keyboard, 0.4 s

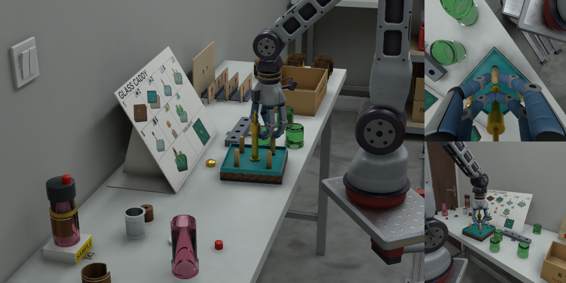R 136 755 1762, 0 100 0, 56 0 -83, 8, tips 19 -12 146, 18 12 146, -18 5 144, -18 -6 144. Base. Camera 1672, -1 40 92, 100 2 0

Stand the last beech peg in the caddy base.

> a1 f7 s1 x8
